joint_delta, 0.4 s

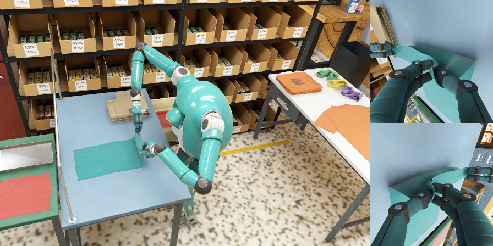R joints 107 80 -125 132 -51 7 108, 348 -118 913, 13 71 -69, -14 70 70, 0, tips 0 -3 145, 12 8 148, -12 5 148. L joints 38 61 -37 132 77 -56 -31, 350 72 911, 14 -70 -70, 14 71 -69, 0, tips 0 6 145, 12 -5 148, -12 -4 146. Torso joints 473. Base. Camera 727 1341 2279, -33 -68 -65, -93 36 10

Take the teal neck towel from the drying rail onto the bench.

R425485499511500478474501t500527483i500476487m500477487 L436499472514484526492500t500476485i500525486m500519490 B500500500
